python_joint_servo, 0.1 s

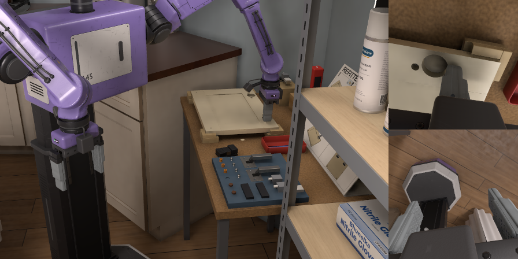R joints 166 28 5 140 118 44 -149, 339 -252 980, 0 0 -100, -1 -100 0, 94. L joints 145 48 -38 100 -12 -28 16, 305 588 833, 0 0 -100, 77 -64 0, 0. Torso joints 785. Base. Camera 1145 -757 1548, -60 67 -44, 74 67 1
right.servo_j([2.891, 0.494, 0.086, 2.448, 2.053, 0.771, -2.603])
right.gripper.move(0.094)
left.servo_j([2.535, 0.846, -0.668, 1.751, -0.203, -0.490, 0.285])
left.gripper.move(0.000)
torso.move(0.785)
base.move(0.000, 0.000, 0.000)

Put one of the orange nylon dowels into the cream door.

right.servo_j([2.899, 0.498, 0.079, 2.451, 2.053, 0.773, -2.608])
left.servo_j([2.611, 0.765, -0.709, 1.837, -0.183, -0.494, 0.300])
left.gripper.move(0.015)
base.move(0.000, 0.000, -0.001)
